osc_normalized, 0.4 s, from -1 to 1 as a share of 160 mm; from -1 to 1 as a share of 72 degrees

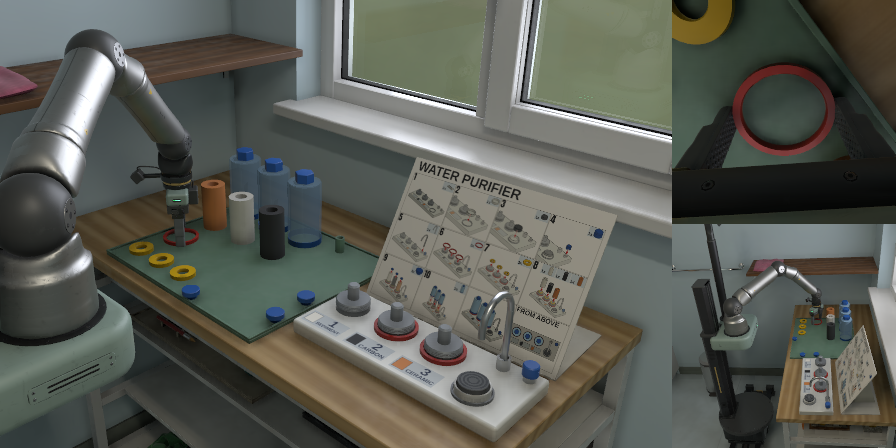R 532 381 22, 0 0 -100, 60 80 0, 80. Base. Camera -341 -938 765, 66 62 -42, 69 -72 2

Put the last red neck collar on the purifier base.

[0.004, -0.130, 0.156, 0.000, 0.000, 0.013, -0.39, 0.000, 0.000, 0.000]
